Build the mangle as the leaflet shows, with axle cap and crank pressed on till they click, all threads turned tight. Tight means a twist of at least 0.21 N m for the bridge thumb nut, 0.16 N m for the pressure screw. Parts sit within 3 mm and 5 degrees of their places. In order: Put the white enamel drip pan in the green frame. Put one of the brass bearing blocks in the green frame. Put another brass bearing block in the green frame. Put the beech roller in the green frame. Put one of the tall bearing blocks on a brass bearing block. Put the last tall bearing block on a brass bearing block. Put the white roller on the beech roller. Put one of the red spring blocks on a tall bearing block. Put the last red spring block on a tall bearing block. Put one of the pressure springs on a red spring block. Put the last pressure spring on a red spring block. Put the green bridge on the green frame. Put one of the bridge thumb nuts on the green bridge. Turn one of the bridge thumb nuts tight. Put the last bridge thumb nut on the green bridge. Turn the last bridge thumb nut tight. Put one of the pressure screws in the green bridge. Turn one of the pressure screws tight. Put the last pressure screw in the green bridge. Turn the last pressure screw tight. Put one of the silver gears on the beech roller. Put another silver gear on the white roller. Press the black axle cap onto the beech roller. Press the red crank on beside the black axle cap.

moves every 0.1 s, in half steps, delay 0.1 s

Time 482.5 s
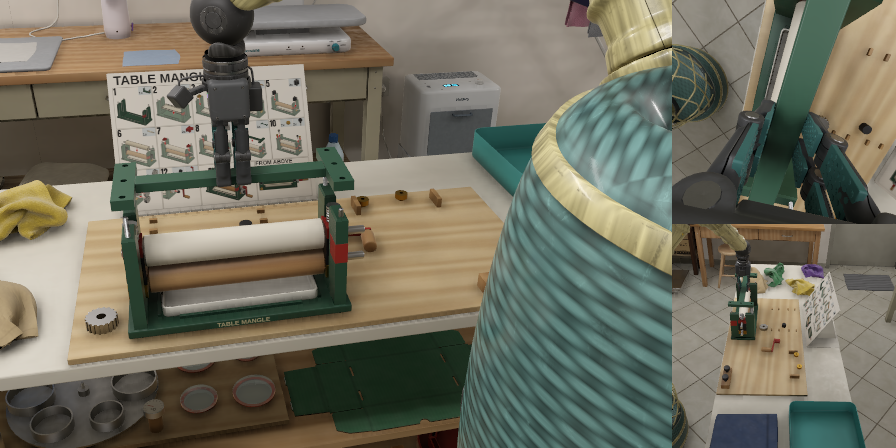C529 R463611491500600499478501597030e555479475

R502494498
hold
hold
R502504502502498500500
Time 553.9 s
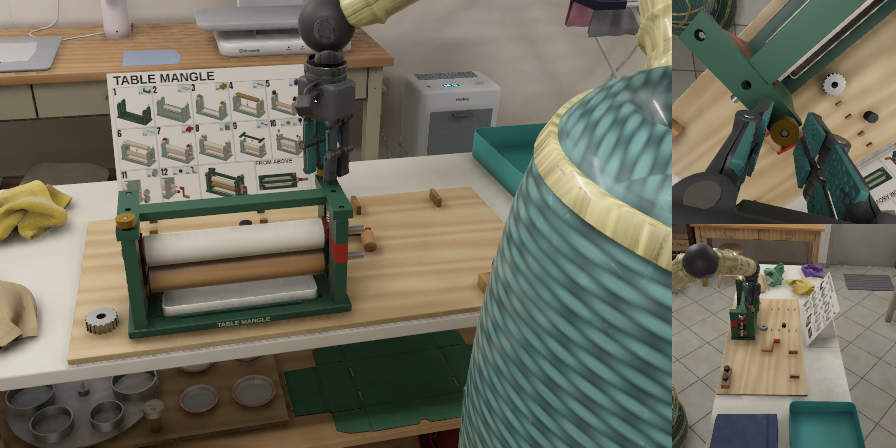C529 R499619515500600501422499562034e604504504

R500498498500478500500
hold
R500498498500500500479
hold
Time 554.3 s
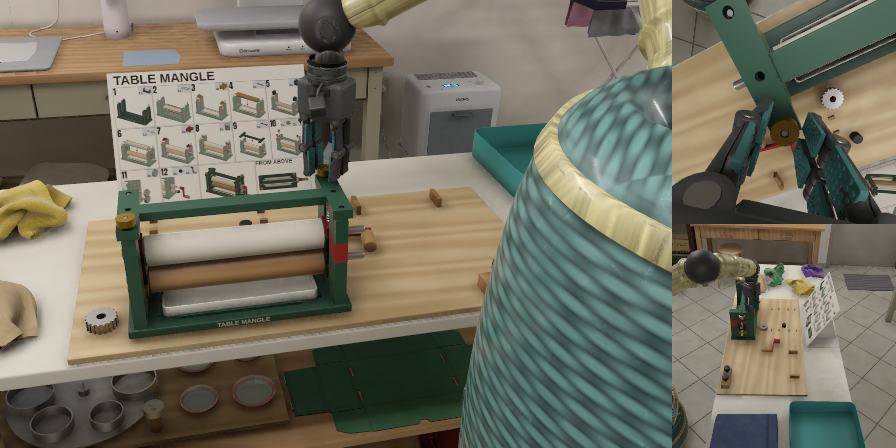C529 R499618514500600501412499547034e606508506

hold
hold
R500500498500508500500
R500500498500546500500
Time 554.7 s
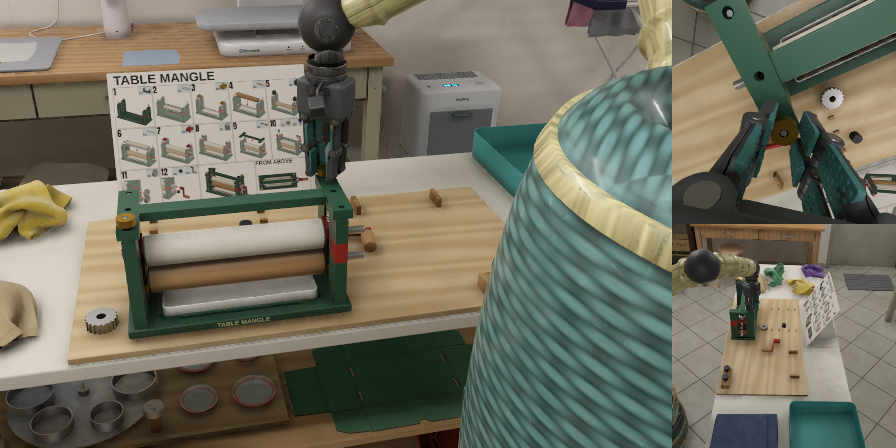C529 R498618515500600501412499547025e606507506

R500500498500588500500e475462477
R500500498500608498500
R500500500500610498500e462448466
R500500500502610498500e460448465
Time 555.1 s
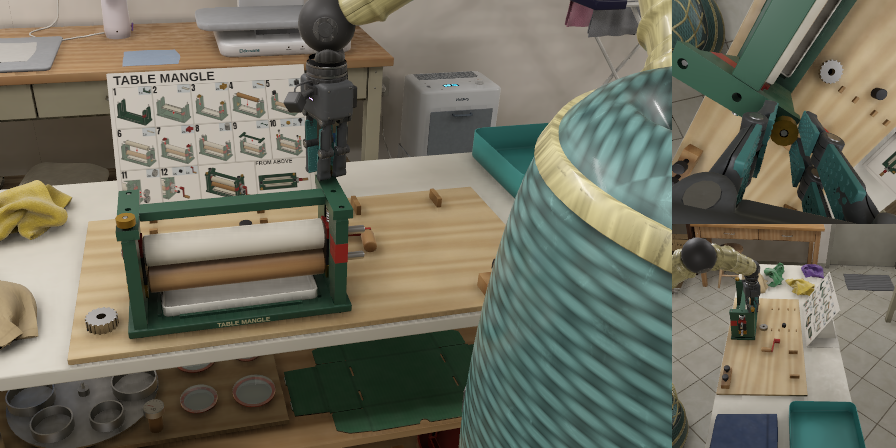C529 R498618514500600500458500591025e601500501

R500500500502610498500
R500500500502610498500
R500500500502610498500e444446450
R500500500502610498500
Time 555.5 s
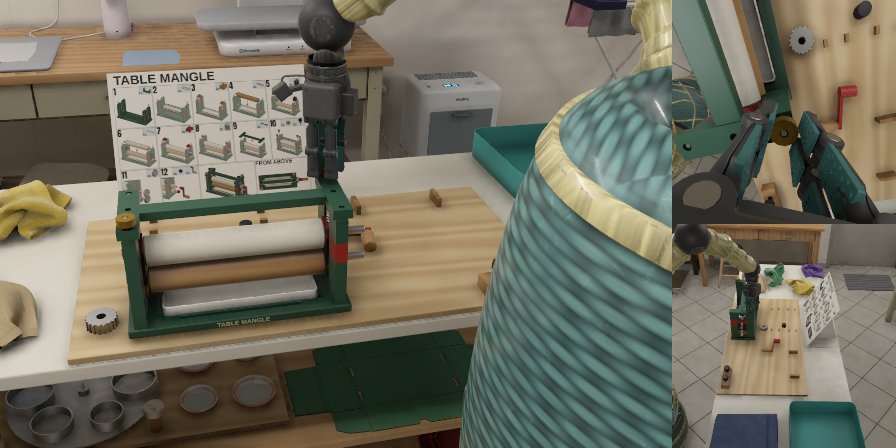C529 R498618514500600500539500592025e591489492

R500500502502610498500e437450445
R500500502502610498500
R500500502502608498500
R500498502502610498500e426460438
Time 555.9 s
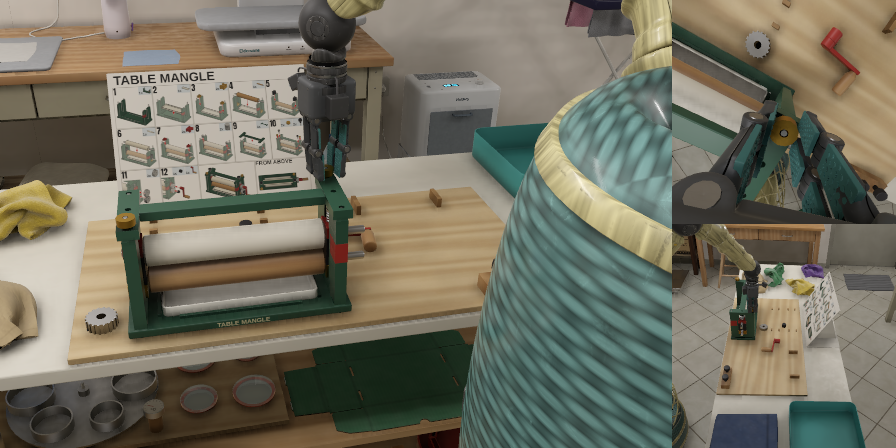C529 R498618514500600498594501533025e579479482

R500498502502610496500
R502498502502610496500e422472435
R502498502502610496500
R502498502502608496500e422482435
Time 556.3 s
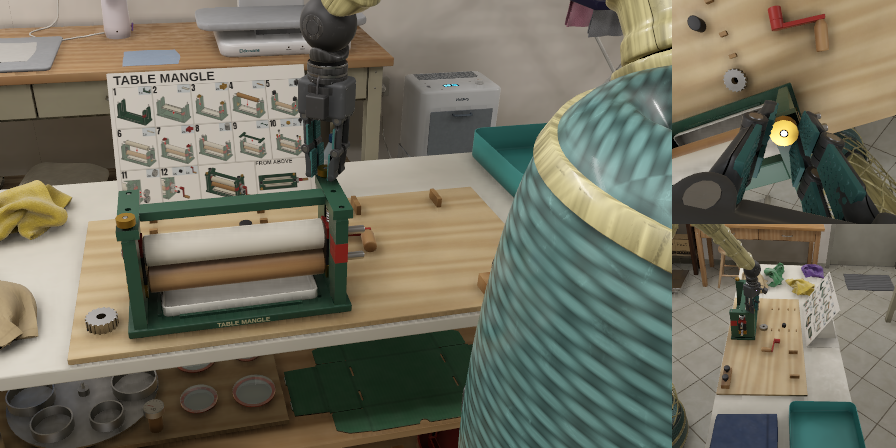C529 R498619514499600498588500452025e564471469

R502498504502608496500
R502498504502610496500e420492437
R502498504502610496500
R502498502502610498500
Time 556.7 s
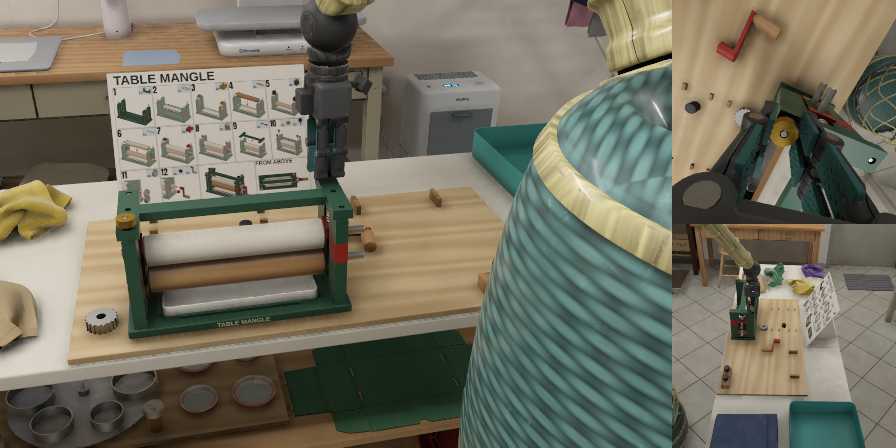C529 R498619514499600499524499403024e549469456

R502498502502602498500e426506440
R502498502502566498500
hold
R502500504502506500500
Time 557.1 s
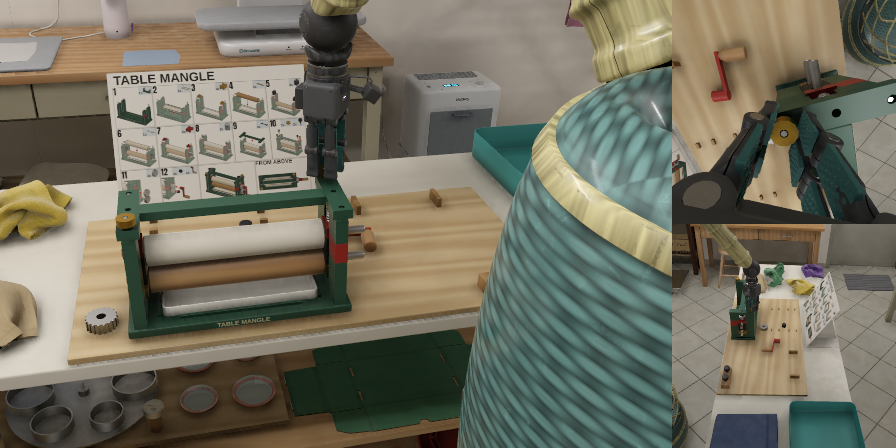C529 R498619514499600499468499405024e535469446

hold
hold
R502500504502530500500
R502498504502552500500
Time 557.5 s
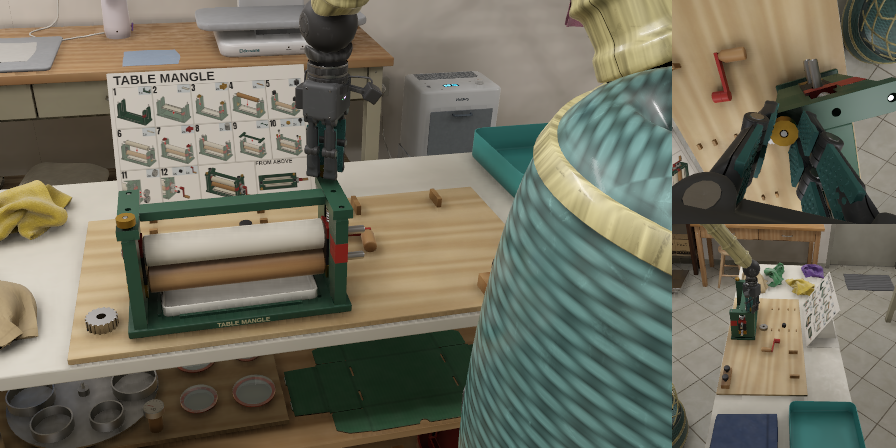C529 R498619514499600499464499407024e535469445

R500498504502540498500
hold
hold
R502500504500506500510
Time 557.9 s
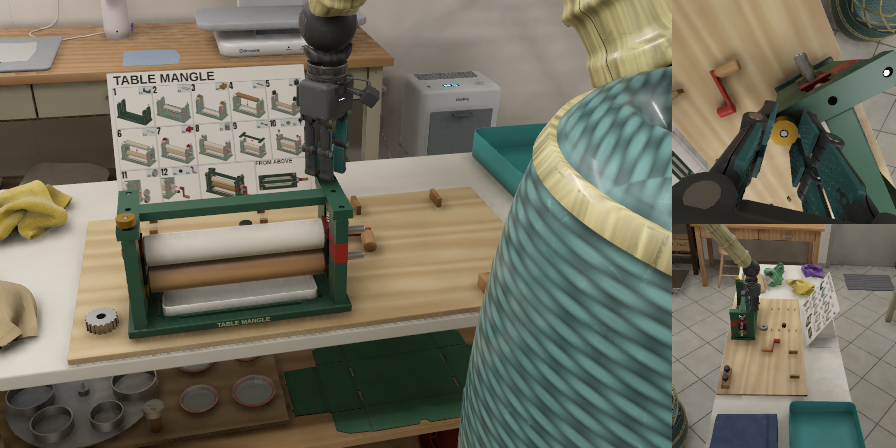C529 R498619514499600500446499416025e529471441

R502500504500504500509
hold
hold
R500496496
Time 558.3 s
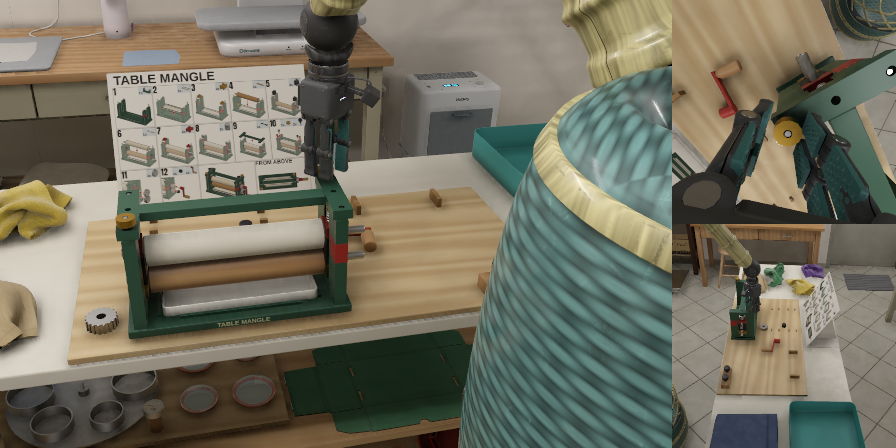C529 R498619515499600500444499417034e529471441

R500478496e511488489
R502462498500496500500e520480483
R516462498500478500500e536476494
R530474498500458500500e556476509
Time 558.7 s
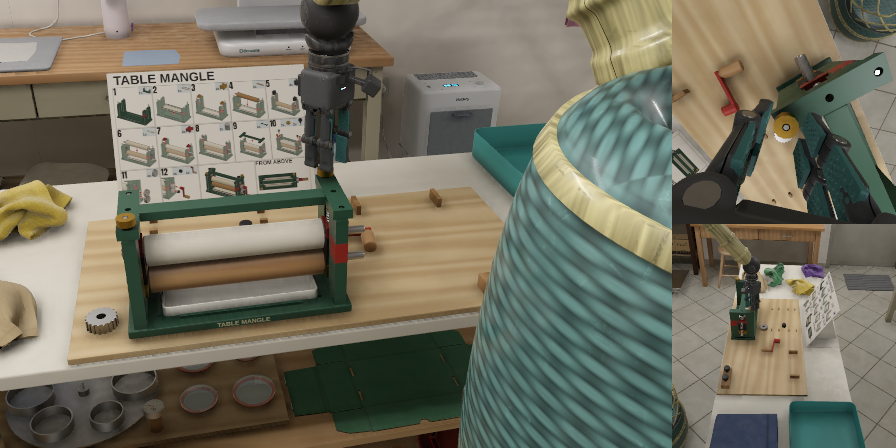C529 R499613514499600500447500415034e531469439

R550494498500438500500e576476531
R566508496500426500503e592480545
R574516495500420500500e597486553
R574522495498418500503e597494555
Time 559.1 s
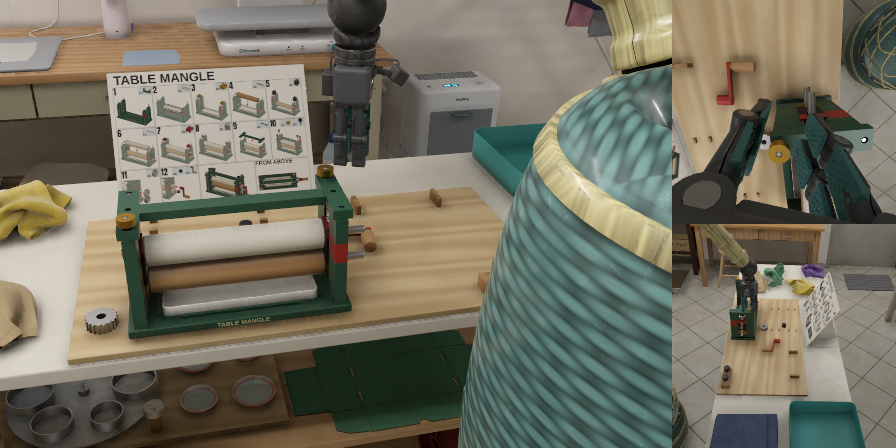C529 R511613514499600500493500400037e547463445

R572524493498418498500e593500555
R570526496500420498500e591502550
R570526496500420500500
R572526493500418500505
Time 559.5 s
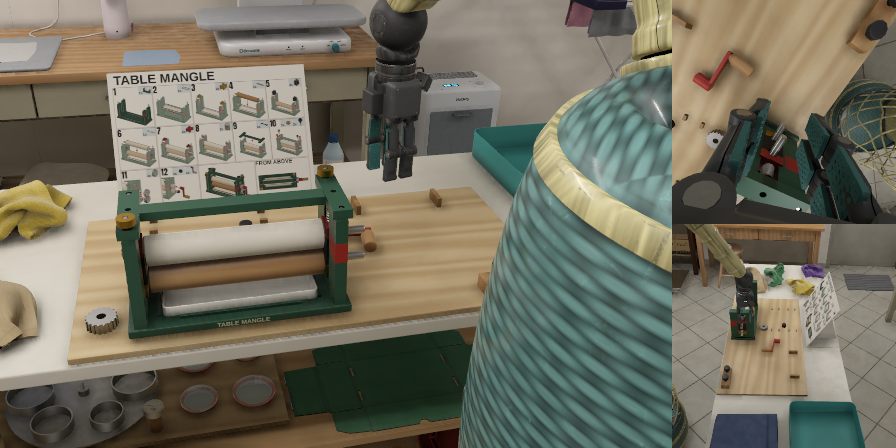C529 R527618513499600499552500415040e568463457

R572526493500418500500
R570526494500418500500e591518539
R570526496500420498500e593522537
R570526496500420498500e586522528
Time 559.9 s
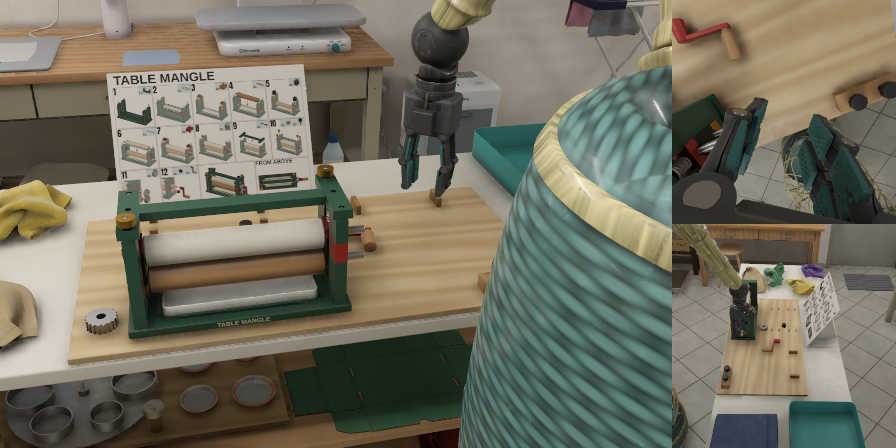C529 R542624512499600499592500462045e589466466

R572526493500420498500e554512512
R570524496500420500500e520500500
R568524494500418500500e504496498
R568524496500418498500e500498498
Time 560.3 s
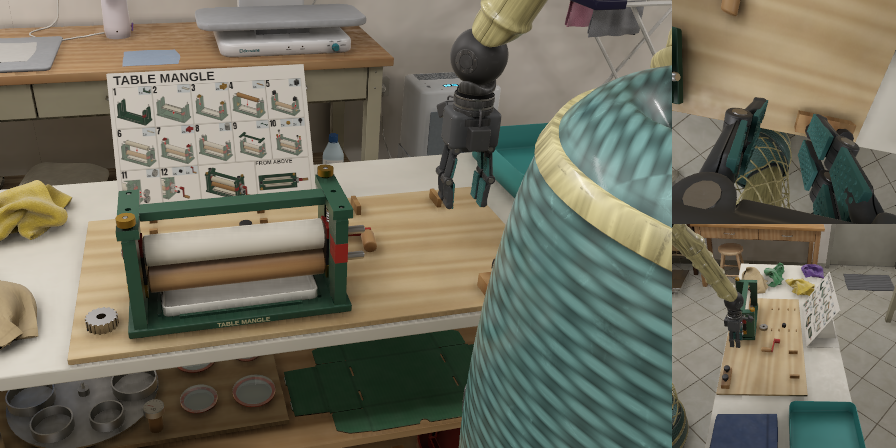C529 R558630511500600499597501522045e603469470

R572526495500418498500e502500498
R572526495500418500500e504502502
R570524496502420500500e504502503
R566522496502424500500e503504506
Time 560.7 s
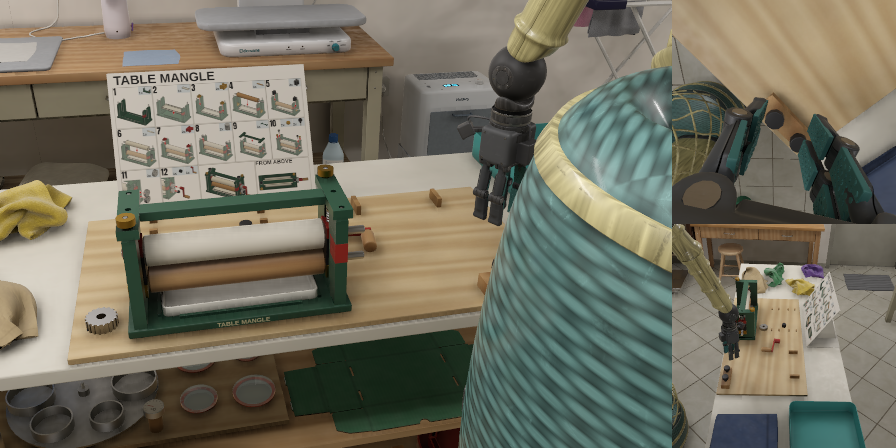C529 R574636511500600499566501575045e605470470

R552518496500438498500e498504504
R538514497500454498500e495502505
R520506498500476498500
hold
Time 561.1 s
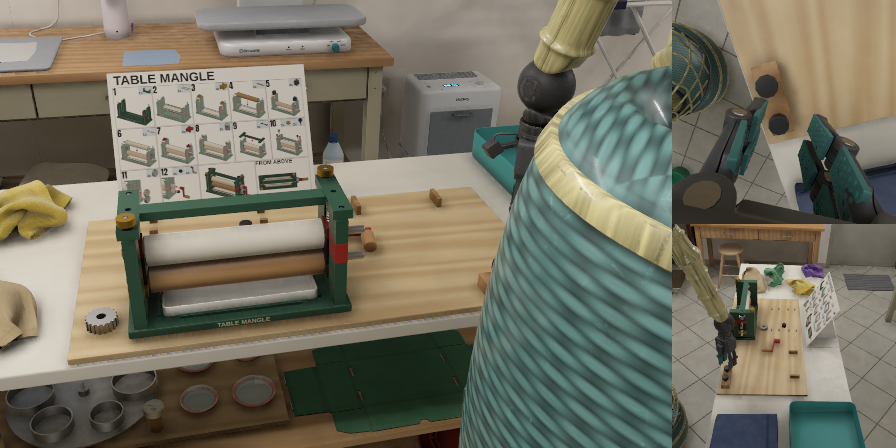C529 R584640510500600500530500595045e606471471

hold
hold
R513520494
R527542491502498502500
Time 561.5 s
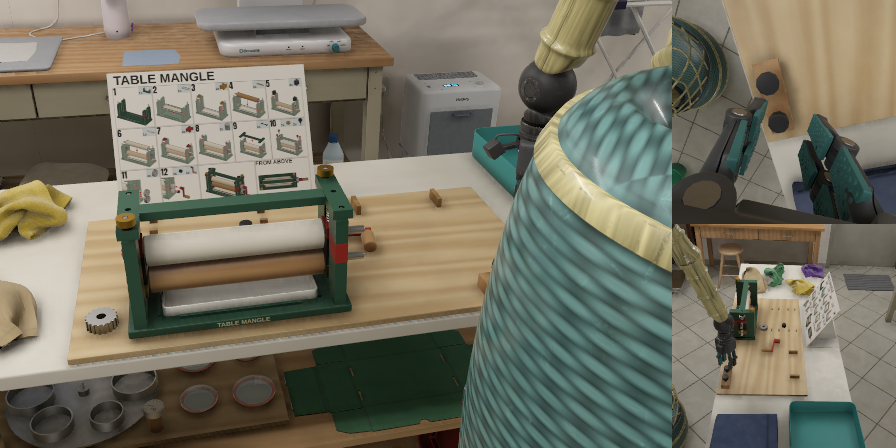C529 R584640510501600500529500596045e606470471

R527558491
R519560492500500502500
R509556495
R503546496
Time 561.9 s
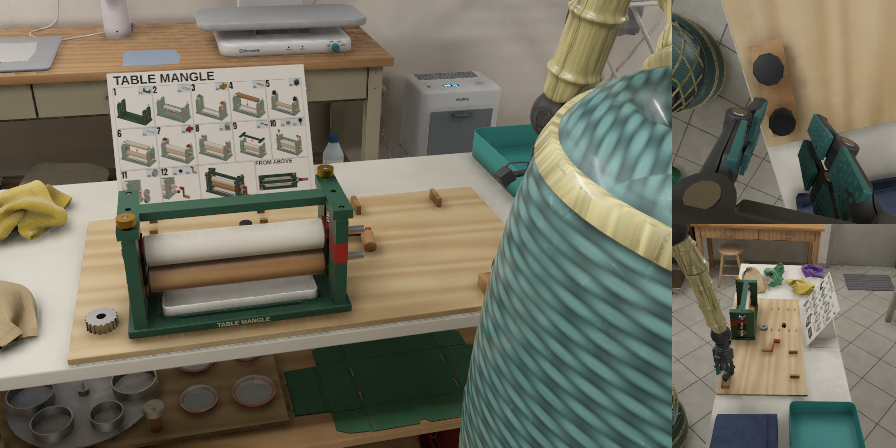C529 R590653508499600500529500596045e603477480

R500524498
R500506498
hold
R500498498500500500472
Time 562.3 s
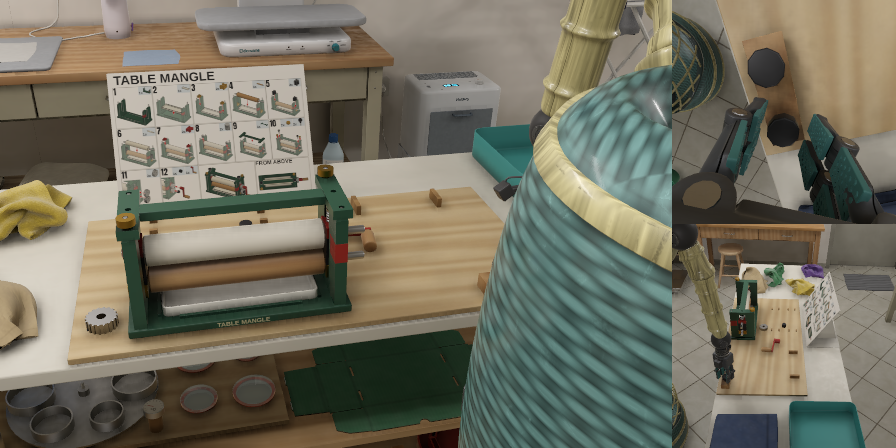C529 R590658508500600500529500596045e600482486

hold
hold
hold
hold
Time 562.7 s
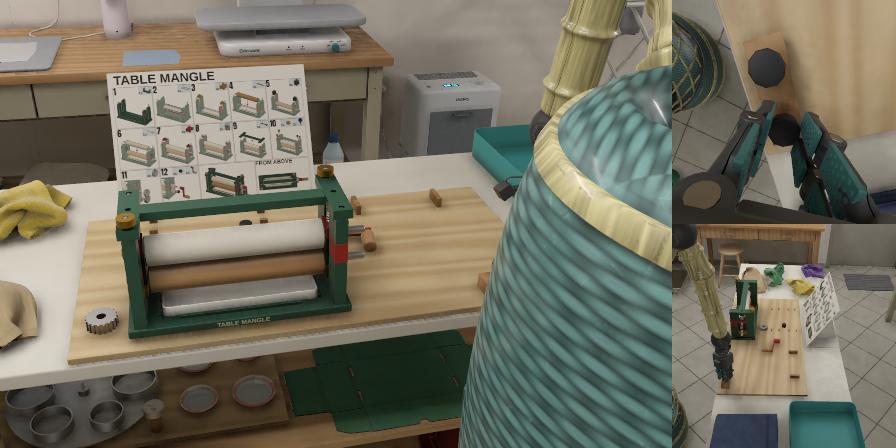C529 R590658508500600500529500596028e600482486

hold
R498476500
R498452500500496500500
R492442497500482500500
R479442496502466500500
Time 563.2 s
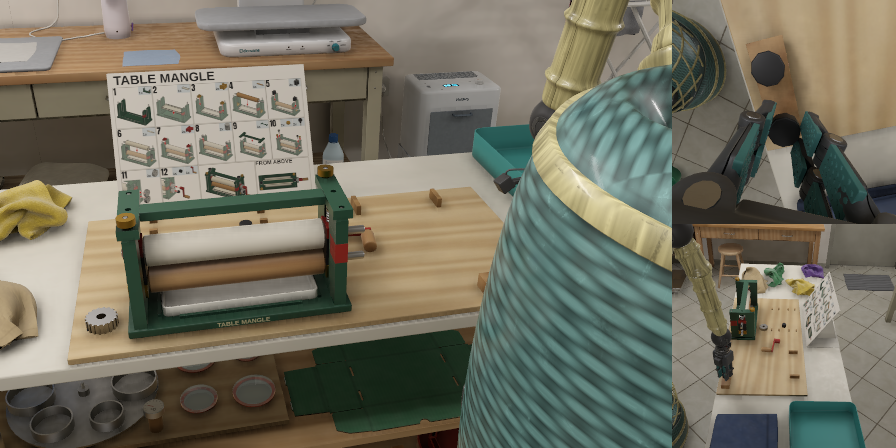C529 R590653508500600500528500596028e603478481

R455444495500444500500e519466453
R433444496500428500500e497468456
R421446493500420500500e482472464
R414450492498418500500e491480473
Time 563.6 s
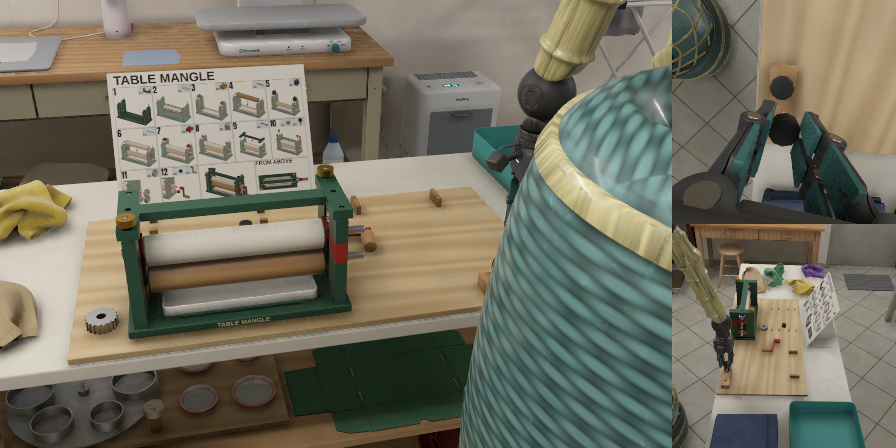C529 R581640507500600501488499599028e606470471

R412454492498418500500e493486479
R415458494498418502500e492488483
R412458492498418502500e492490487
R412456492498420502500e493494491
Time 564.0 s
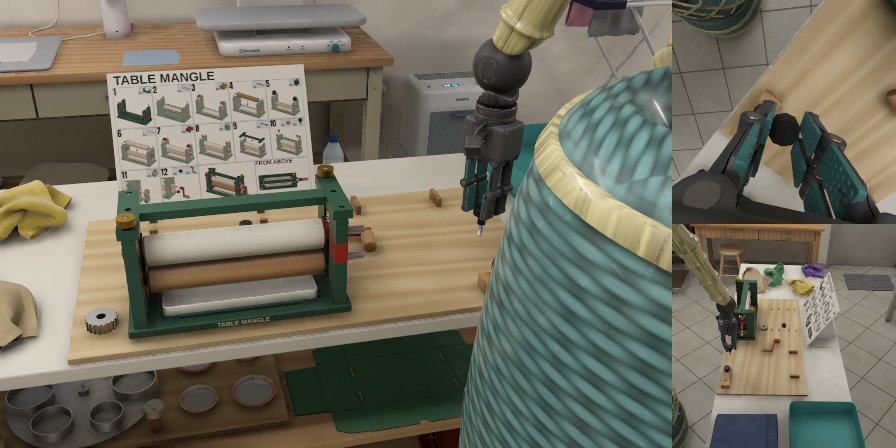C529 R562630506500600500432500574028e602466465

R412456492500418502500e495496495
R412458492500418502500e502502504
R413458494498418502500e509510511
R413458494498420500500e517518524
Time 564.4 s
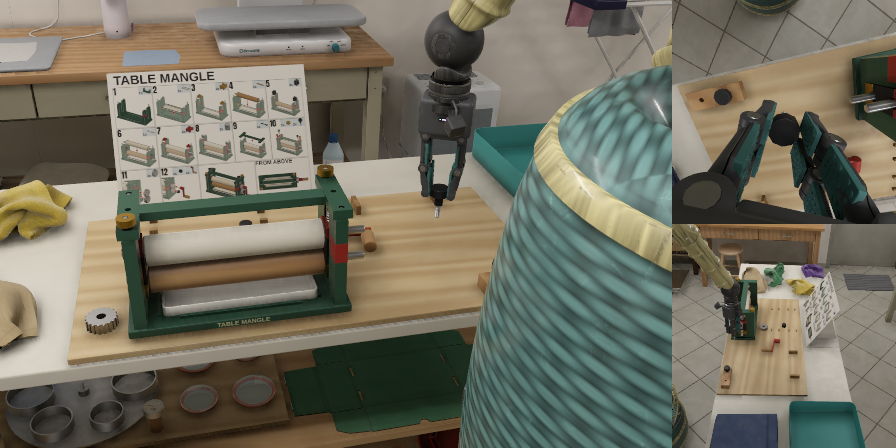C529 R543620504500600500402500520028e600465464

R413458494498420500500e524526535
R412458492498418502500e521532544
R412460492498418502500
R412462492498418502500
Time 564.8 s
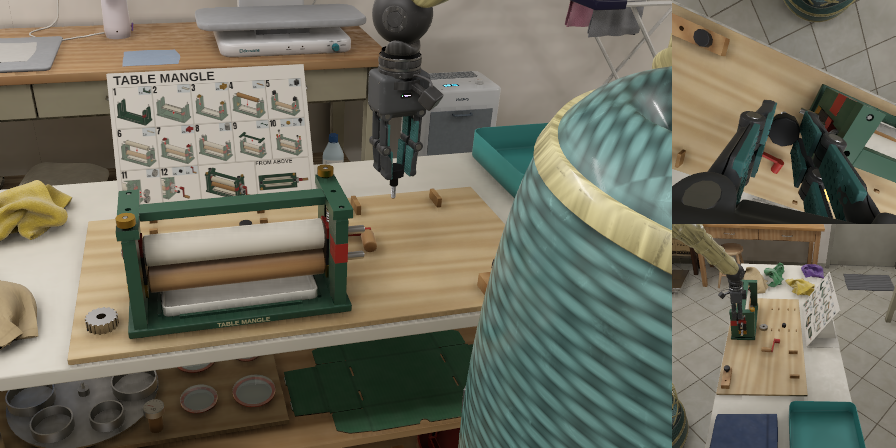C529 R526612503501600500406501467028e603470470

R415470494498424502500e503550562
R423480495500432502500e493550559
R447500496500450502500e494550555
R471516495500470500500e504550552
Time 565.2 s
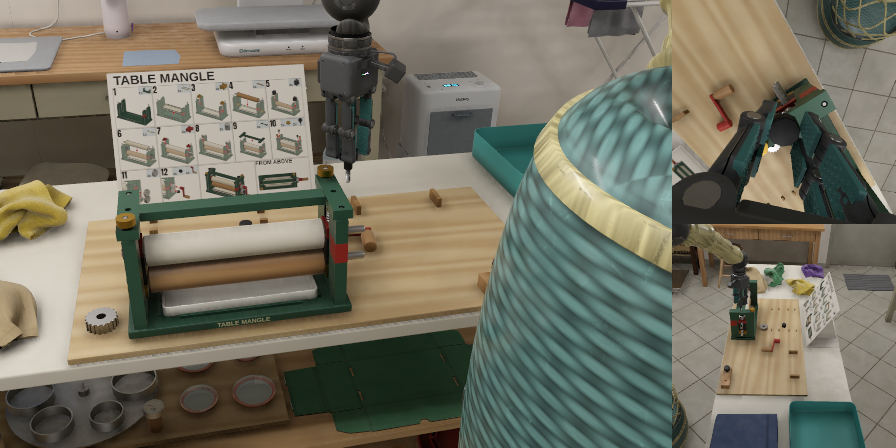C529 R505604502501600500446500416028e602479482

R490514497500486502500
hold
R500498498
hold
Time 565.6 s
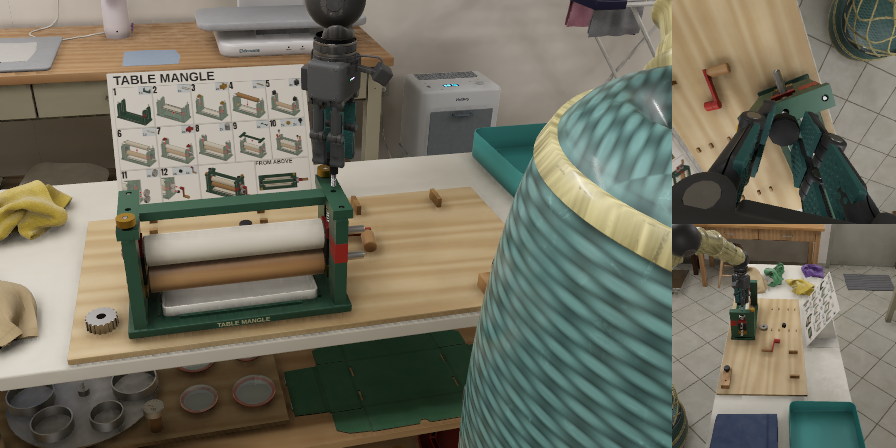C529 R502606501500600500459500409028e603486489

hold
hold
hold
R500500500
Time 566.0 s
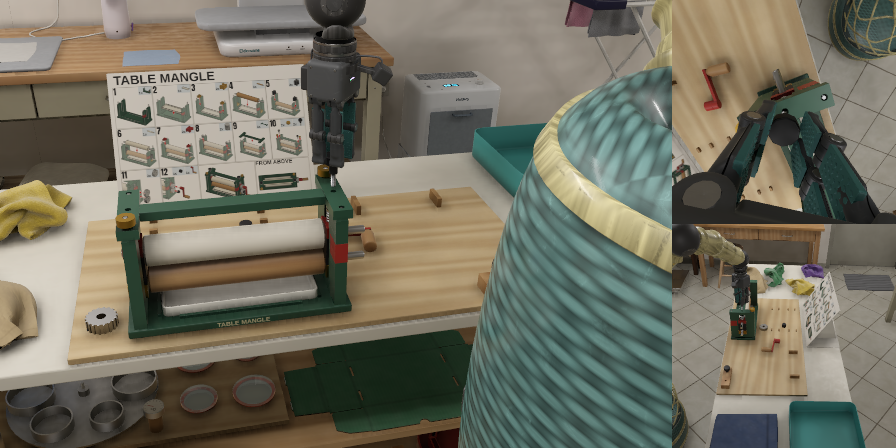C529 R501606501500600500458500409028e603486489

hold
hold
hold
R500506496e503510510
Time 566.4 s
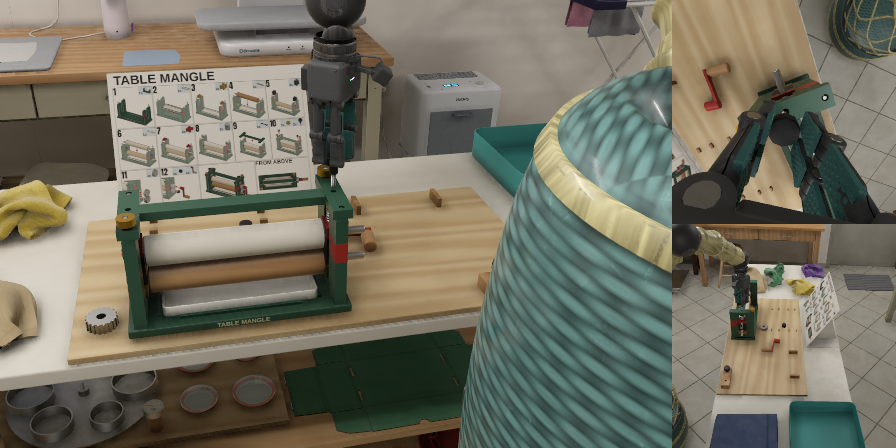C529 R502606501500600500458500409028e603486489

R499512492500502500500e506516515
R500518496e499514512
R500522498e493510509
R500522498
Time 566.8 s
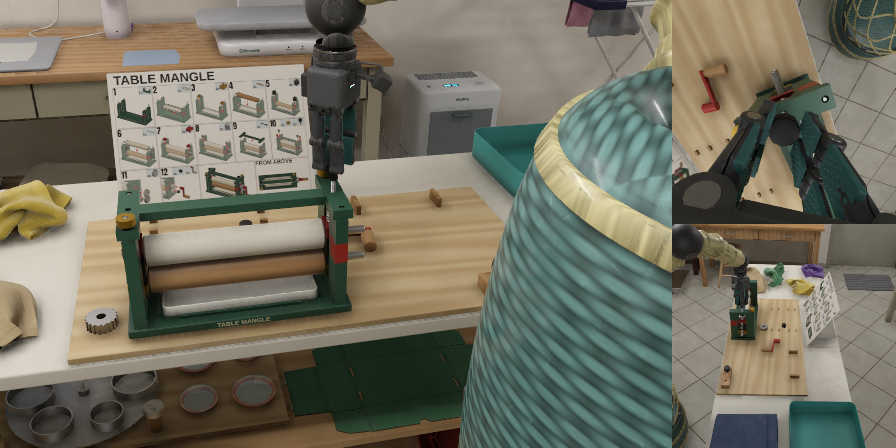C529 R502610501500600500457500409028e603488491

R500520498500508500500
R500512498500546500500
R500504498502588500500
R500500498502608500500
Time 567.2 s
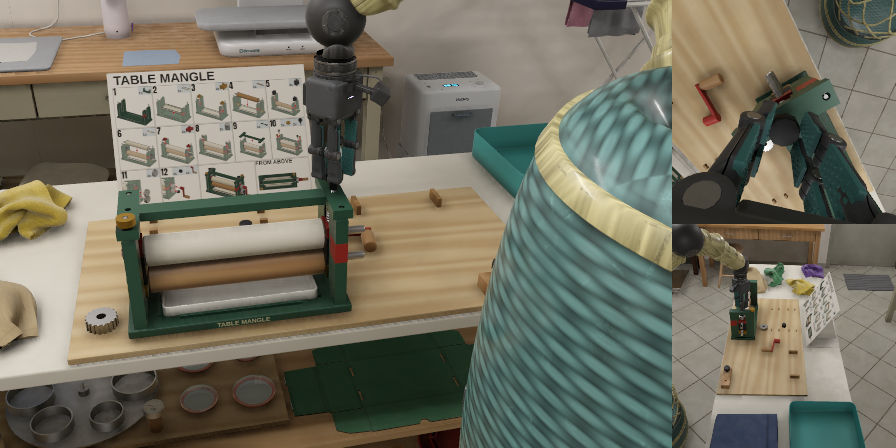C529 R502613501500600499438499422028e600487491

R500500498502610500500
R500500500502610498500
R500500500502610498500
R500500500502610498500
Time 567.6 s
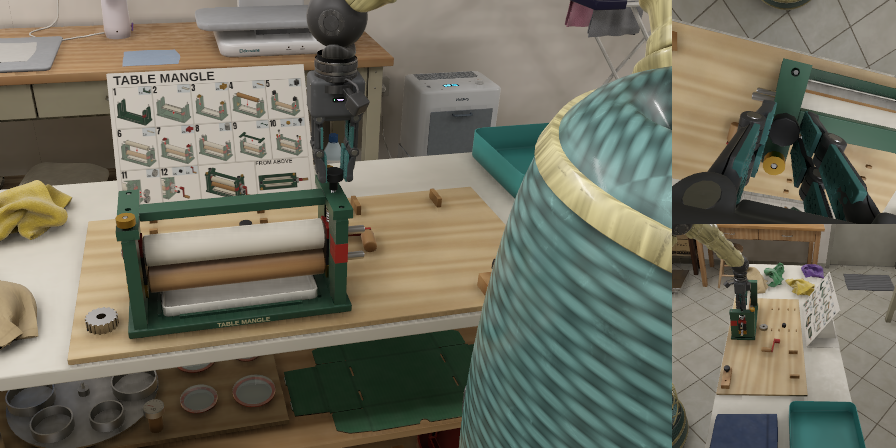C529 R502613501499600499400499494028e588475478

R500500500502610498500
R500500500502610498500
R498498500502610496500
R498498500502610496500
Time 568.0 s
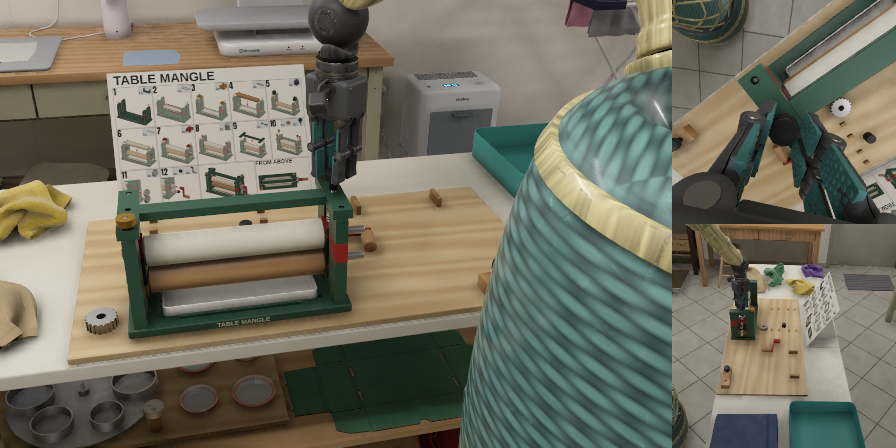C529 R502613501499600499429499570028e573466463

R498498500502610498500
R498498500502610498500
R500498500502610498500
R500498502502610498500
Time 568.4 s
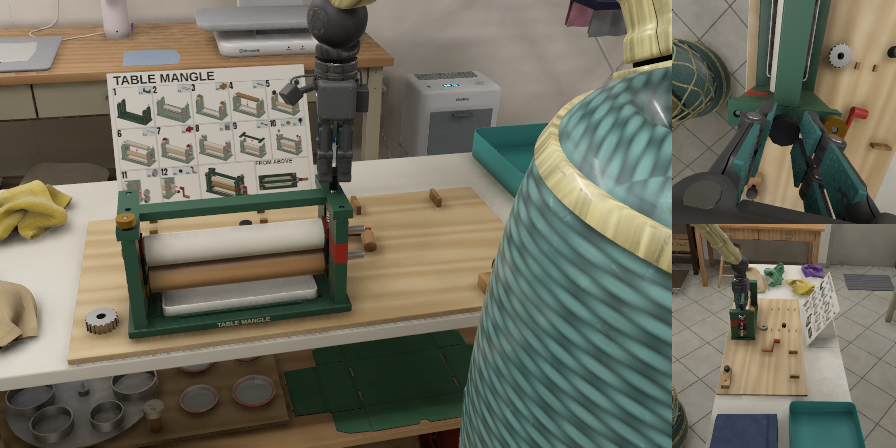C529 R502613500499600500504500600028e557462449

R498498502502610498500
R498498502502610498500
R498498502502610498500e415514430
R498498502502604498500
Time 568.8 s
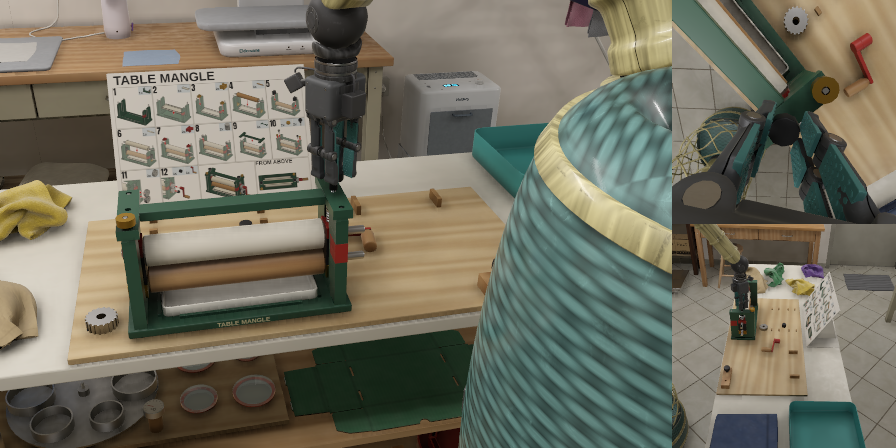C529 R502613500499600499577501564028e541463436

R498498502502598498500
R500498502502600498500e433522448
R500498502502604498500
R500498502502604498500
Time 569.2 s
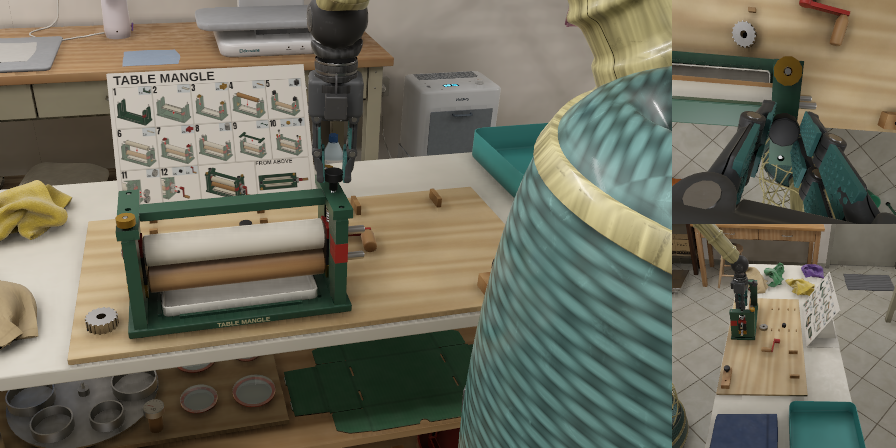C529 R501614500499600499600501492028e527466424

R498496502502598498500
R498496502502592498500e453526463
R498496502502590498500e484510486
R500496502502590498500e498502498
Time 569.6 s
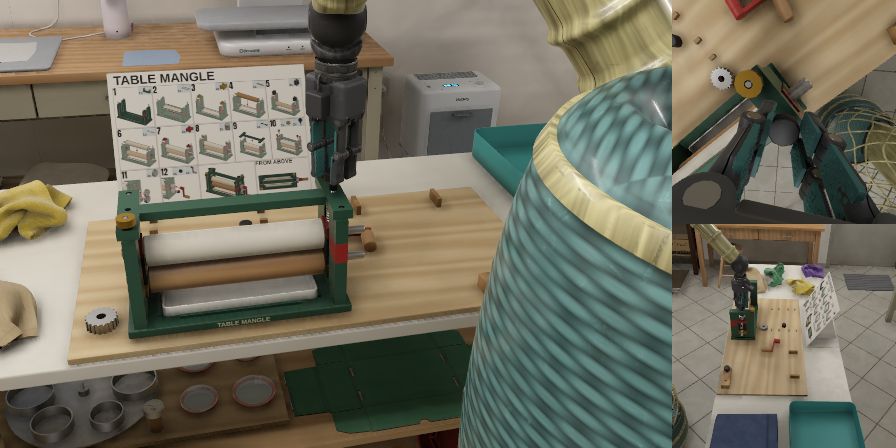C529 R501614500500600500568500427028e514473415

R500496502502592500500e500500498
R500496502500592500500e498502498
R498496502500592500500e496504497
R498496502502590500500e504498502
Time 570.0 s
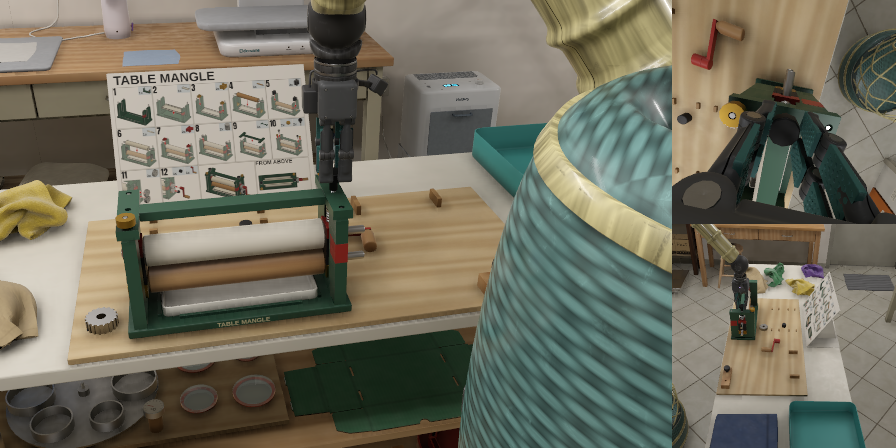C529 R501614500500600500514500401028e513473414

R498496502502582500500e504496502
R500496502500550500500
hold
hold
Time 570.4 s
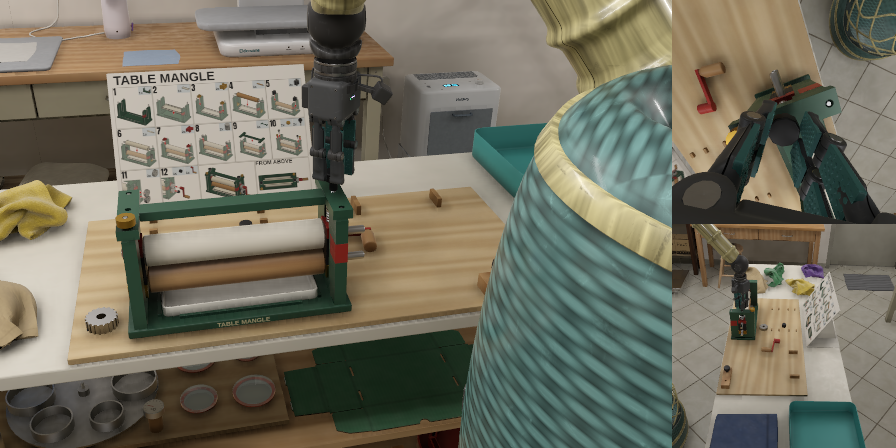C529 R501614500500600500458500409028e513473414

R500496502502498500510
hold
R498496502500498500500
hold
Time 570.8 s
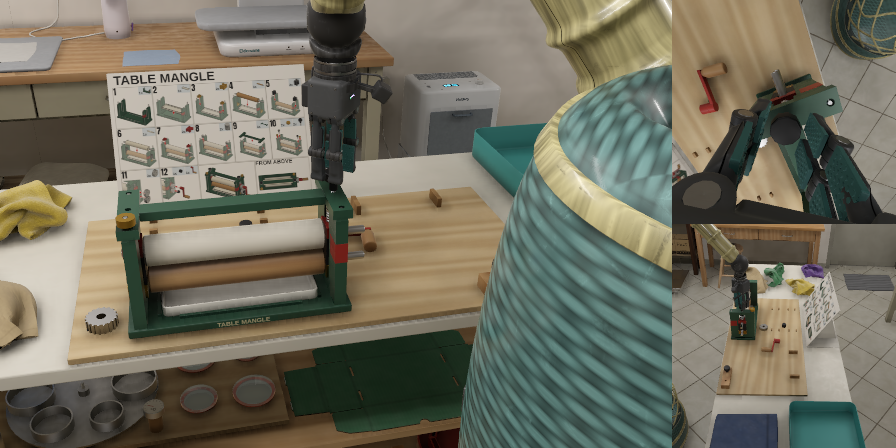C529 R501613501500600500459500409038e513473414

hold
R502500498500472500500
R502500498500428500500
R502500500500400500500
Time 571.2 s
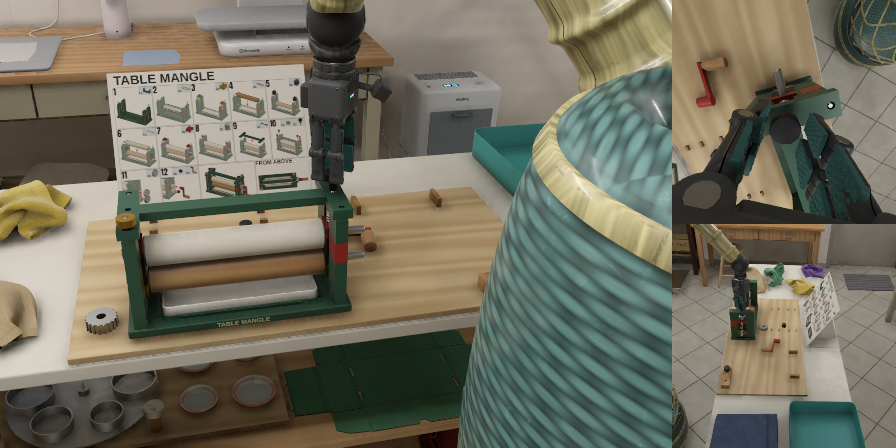C529 R501613500500600500474500404038e514472415

R502502500498394500500
R500500500498392500500
R498498500500394500500
R500500498500394500500
